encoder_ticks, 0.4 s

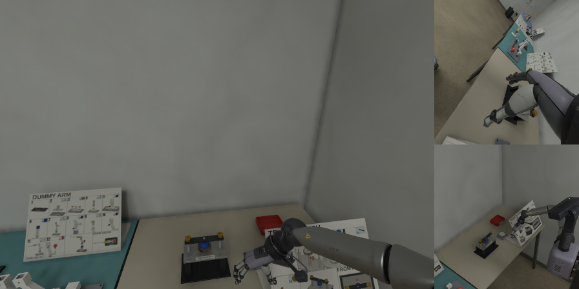R joints 123 66 39 93 139 49 111, 485 -247 234, 0 0 -100, 36 93 0, 81, tips 13 -11 103, 20 89 104, 5 89 105, -8 34 55. Torso joints 844. Base. Head -17 19. Camera 140 -30 799, 90 -27 -33, -29 -96 0
3442,2797,2496,3111,3631,2610,3311,81,13,-11,103,20,89,104,5,89,105,-8,34,55,844,0,0,2048,1856,2269

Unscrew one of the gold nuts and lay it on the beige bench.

3435,2790,2499,3103,3637,2609,3308,81,13,-10,103,19,89,104,5,89,105,-8,34,55,844,31,4,2046,1856,2269
